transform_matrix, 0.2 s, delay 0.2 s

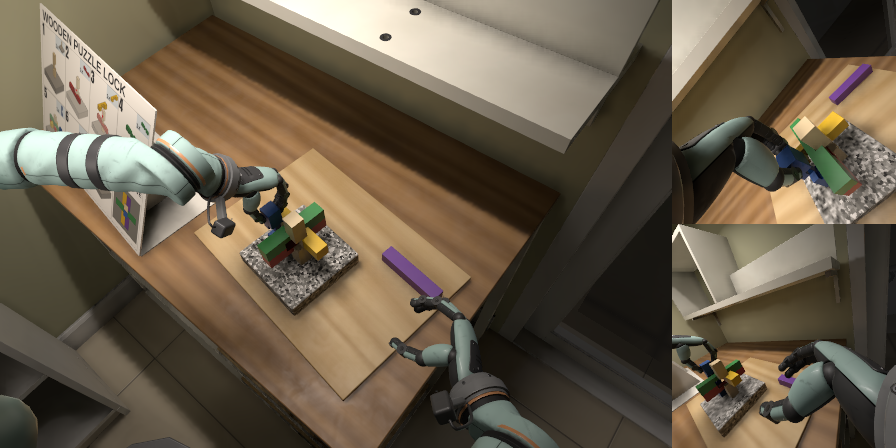R 481 -36 912, -13 88 -46, 99 16 3, 45, tips 13 10 104, 18 68 105, 4 69 105. L 500 246 889, -1 -1 -100, -100 10 1, 19, tips 13 -24 104, 17 -55 105, 4 -55 105. Base. Camera 270 -147 1507, 38 40 -84, 66 -75 -6
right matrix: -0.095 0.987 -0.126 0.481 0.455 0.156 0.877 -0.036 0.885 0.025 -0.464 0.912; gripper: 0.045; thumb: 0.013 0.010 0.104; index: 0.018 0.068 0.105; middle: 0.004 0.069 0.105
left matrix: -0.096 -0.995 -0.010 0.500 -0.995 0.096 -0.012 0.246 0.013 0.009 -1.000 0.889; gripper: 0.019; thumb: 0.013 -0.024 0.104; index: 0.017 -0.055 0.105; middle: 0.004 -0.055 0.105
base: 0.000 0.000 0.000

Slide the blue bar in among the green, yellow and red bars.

right matrix: -0.095 0.987 -0.126 0.481 0.455 0.156 0.877 -0.036 0.885 0.026 -0.464 0.912; gripper: 0.046
left matrix: -0.098 -0.995 -0.010 0.500 -0.995 0.098 -0.012 0.246 0.013 0.009 -1.000 0.889; gripper: 0.022; thumb: 0.013 -0.022 0.104; index: 0.018 -0.057 0.105; middle: 0.004 -0.058 0.105
